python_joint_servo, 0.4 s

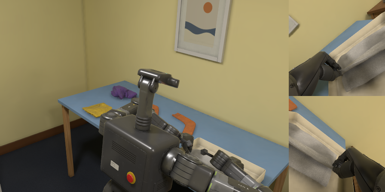R joints 65 68 -72 142 -158 79 -102, 431 -226 855, 26 -1 -97, 97 -2 26, 0, tips 15 39 124, 21 50 126, 4 48 124, -12 47 121, -28 49 109. L joints 88 26 -96 130 26 -100 101, 438 33 855, 26 -1 -97, -97 1 -26, 0, tips 15 -37 126, 22 -53 126, 4 -52 126, -13 -47 122, -28 -49 109. Torso joints 210. Base. Camera -644 -678 1721, 65 64 -40, 71 -70 3
right.servo_j([1.131, 1.180, -1.256, 2.486, -2.750, 1.375, -1.778])
right.gripper.move(0.000)
right.move_thumb(0.015, 0.039, 0.124)
right.move_index(0.021, 0.050, 0.126)
right.move_middle(0.004, 0.048, 0.124)
right.move_ring(-0.012, 0.047, 0.121)
right.move_little(-0.028, 0.049, 0.109)
left.servo_j([1.531, 0.457, -1.669, 2.276, 0.458, -1.739, 1.754])
left.gripper.move(0.000)
left.move_thumb(0.015, -0.037, 0.126)
left.move_index(0.022, -0.053, 0.126)
left.move_middle(0.004, -0.052, 0.126)
left.move_ring(-0.013, -0.047, 0.122)
left.move_little(-0.028, -0.049, 0.109)
torso.move(0.210)
base.move(0.000, 0.000, 0.000)

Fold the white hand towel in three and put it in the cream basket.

right.servo_j([1.185, 1.167, -1.218, 2.452, -2.664, 1.377, -1.820])
right.move_thumb(0.019, 0.069, 0.109)
right.move_index(0.019, 0.032, 0.117)
right.move_middle(0.005, 0.041, 0.121)
left.servo_j([1.563, 0.470, -1.622, 2.250, 0.512, -1.715, 1.708])
left.move_thumb(0.019, -0.073, 0.109)
left.move_index(0.019, -0.031, 0.117)
left.move_middle(0.005, -0.043, 0.121)
